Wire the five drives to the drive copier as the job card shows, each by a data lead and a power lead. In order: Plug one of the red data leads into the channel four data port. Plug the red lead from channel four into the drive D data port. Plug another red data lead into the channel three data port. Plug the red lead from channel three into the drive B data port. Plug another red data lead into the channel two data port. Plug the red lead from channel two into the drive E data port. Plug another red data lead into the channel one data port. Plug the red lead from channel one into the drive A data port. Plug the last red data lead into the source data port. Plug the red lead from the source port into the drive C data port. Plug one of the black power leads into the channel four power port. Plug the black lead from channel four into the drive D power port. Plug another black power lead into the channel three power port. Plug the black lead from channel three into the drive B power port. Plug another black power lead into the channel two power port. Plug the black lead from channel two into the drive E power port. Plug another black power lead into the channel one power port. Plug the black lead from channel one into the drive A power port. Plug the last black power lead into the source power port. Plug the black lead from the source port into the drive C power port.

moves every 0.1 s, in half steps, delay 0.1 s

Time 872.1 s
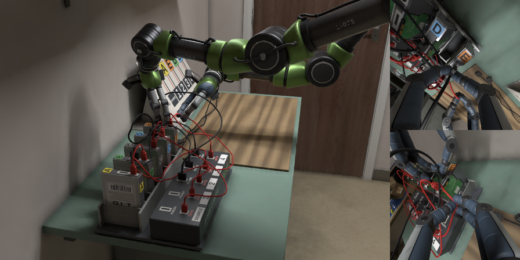C526 R492634551439558446467544584000t500496646i512504647m488503647e604604572 L474629540517597485463521591013t500502642i512486643m488458647e547568491

L517498494
L513500496
L508502497500498500500
L504504499
hold
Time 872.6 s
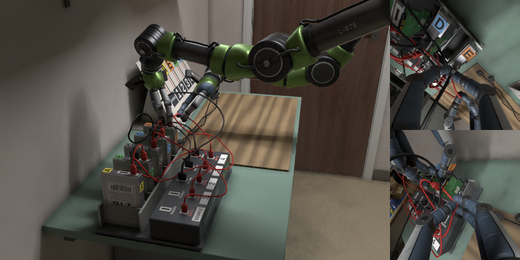C526 R492634551439558446467544584000t500496646i512504647m488503647e604604572 L476630539517597485463521591013t500502642i512486643m488458647e549572490

L503502497
L503500497
hold
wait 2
L504500499
hold
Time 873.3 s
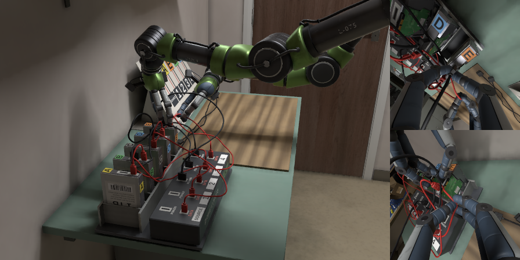C526 R492634551439558446467544584000t500496646i512504647m488503647e604604572 L476631539517597485463521590013t500502642i512486643m488458647e549572490

hold
hold
L503500500
hold
hold
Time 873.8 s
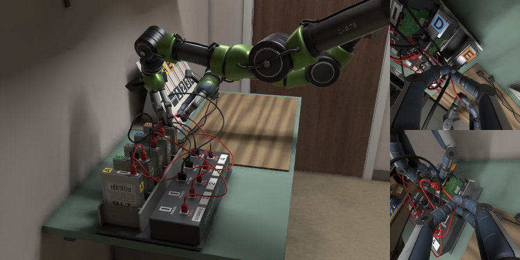C526 R492634551439558446467544584000t500496646i512504647m488503647e604604572 L476631539517597485463521590013t500502642i512486643m488458647e549572490

L504500499
hold
hold
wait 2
L503498497501508501500
L503498497503512503500
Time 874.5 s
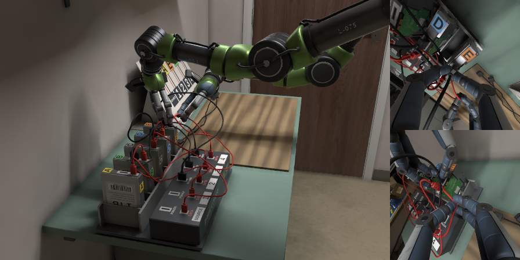C526 R492634551439558446467544584000t500496646i512504647m488503647e604604572 L476631539517597485463521590013t500502642i512486643m488458647e549572491

L501498499503512503500
L500498500
hold
L500498500
L500498500
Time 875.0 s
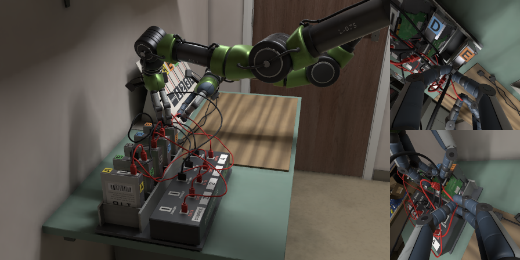C526 R492634551439558446467544584000t500496646i512504647m488503647e604604572 L475631539515598485468519593013t500502642i512486643m488458647e549572490

L500500500
L501502499
L501504499501500501500
L506506497504500510500
L508508497506500520500
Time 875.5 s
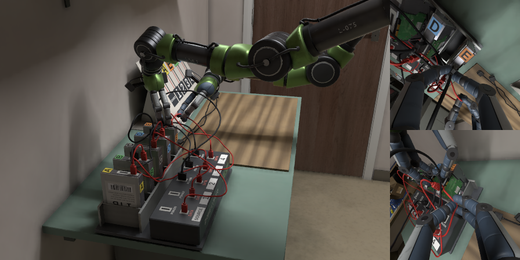C526 R492634551439557446467544584000t500496646i512504647m488503647e604604572 L475631539515598485468519593013t500501642i512486643m488458647e549571490

L514510494507500530500
L517512494509500531500
R501498499 L517516494507500524500
L513520496
L510524496
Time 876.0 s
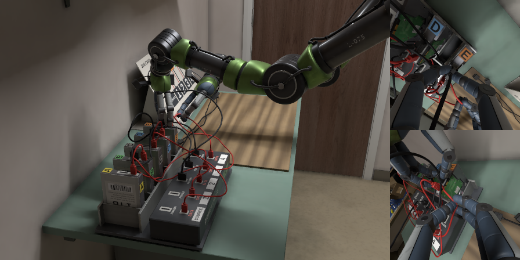C526 R492634551439557446467544584000t500496646i512504647m488503647e604604572 L476632539497599490465508593012t500501641i512486643m488457647e559587486

L510526496
L510528496499500496500
L508524494497500492500
L508526494496500485500
L508526494496500482500
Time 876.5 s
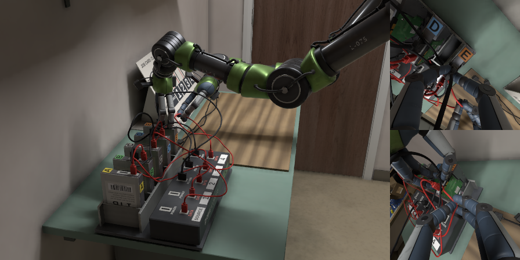C526 R492634551439557446467544584000t500496646i512504647m488503647e604604572 L476633539496599490465508593012t500500640i512485643m488457646e559586486

L510524493497500483500
L510522493
hold
hold
R501498499
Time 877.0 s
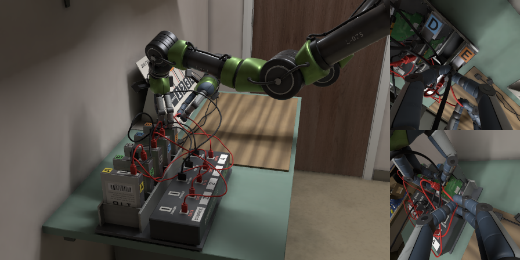C526 R492634551439557446467544584000t500496646i512504647m488503647e604604572 L476634539504599488466513593011t500499640i512485643m488458646e556582488

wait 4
L511512494
L511504494
L511496494
L511490494
hold
hold
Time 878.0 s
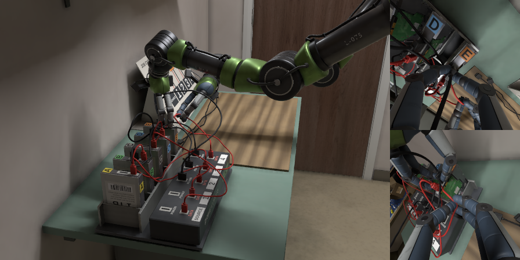C526 R492635552439558446467544584000t500496646i512504647m488503647e604605572 L476633539505599488467513593012t500501641i512485644m488457646e556583488

L507496496
hold
hold
Lt500493496i500513495
hold
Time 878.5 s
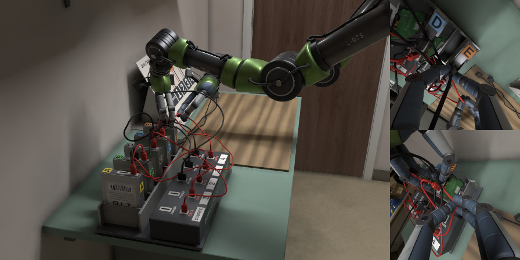C526 R492634551439557446467544584000t500496646i512504647m488503647e604604572 L477632539505599488466513593012t500501641i512485644m488457647e556583487

hold
Lt500493497
hold
hold
hold
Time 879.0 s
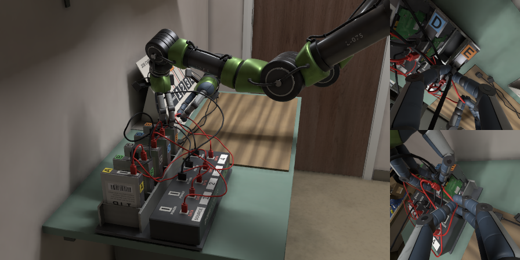C526 R492634551439557446467544584000t500496646i512504647m488503647e604604572 L477632539505599488466513593013t500501642i512485644m488457647e556583487

hold
hold
hold
hold
hold
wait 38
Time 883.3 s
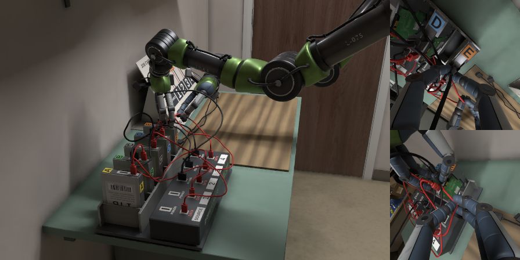C526 R492634551439558446467544584000t500496646i512504647m488503647e604604572 L477632539505599488466513593013t500501642i512485644m488457647e556583487

hold
hold
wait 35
Lm500493500
hold
Lm500493500
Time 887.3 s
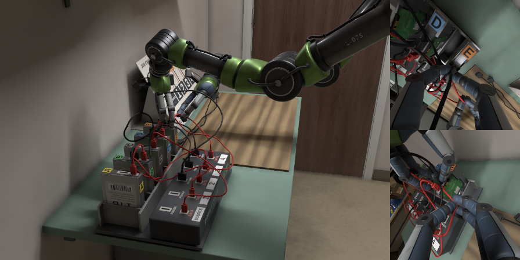C526 R492634551439558446467544584000t500496646i512504647m488503647e604604572 L477632539505599488466513593014t500501642i512485644m488454647e556583487

hold
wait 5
L504494499504502507500
L504492499507504513500
L504494499510506518500
L503496497510506521500
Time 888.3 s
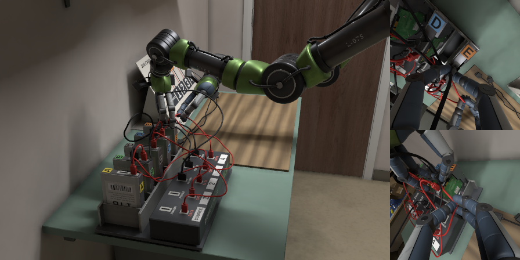C526 R492634551439558446467544584000t500496646i512504647m488503647e604604572 L477632539501600490467510594017t500501642i512485644m488449647e559586486

L501500499507504515500
L500500500504502510500
L497500500
L497502500
hold
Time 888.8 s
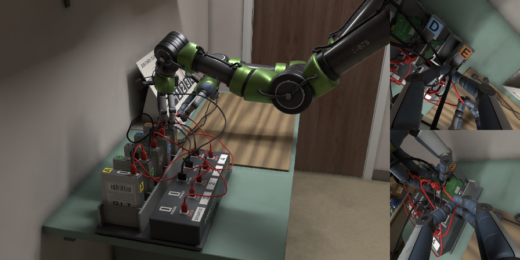C526 R492634551439558446467544584000t500496646i512504647m488503647e604604572 L477632539493600494469503595017t500501642i512485644m488449647e562590484

hold
hold
hold
hold
hold
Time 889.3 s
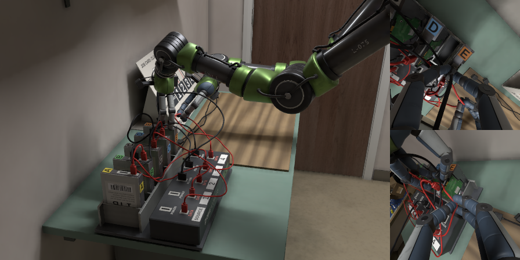C526 R492634551439558446467544584000t500496646i512504647m488503647e604604572 L476632539493600494469503595017t500500642i512485644m488449647e561589485

hold
R507498498
R513496496
R517496494
R517494494 L501500499
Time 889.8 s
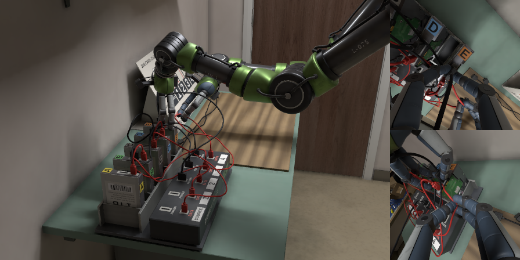C526 R493634551439558446467544584000t500496646i512504647m488503647e604605572 L476632539493600494469503595017t500500642i512485644m488449647e561589485

R513496496
hold
hold
hold
L503498497500502503500
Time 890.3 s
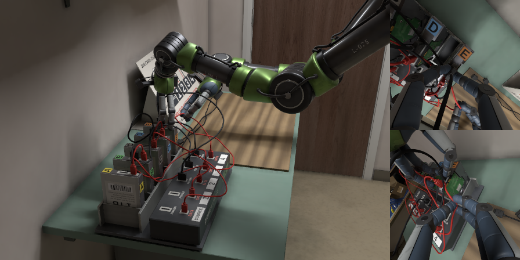C526 R495634551439558446467544584000t500496646i512504647m488503647e606606571 L476632539493600494469503595017t500500642i512485644m488449647e561589485

L506496497500502506500
L507496496500504508500
L506498497500504508500
L503500497499502507500
hold
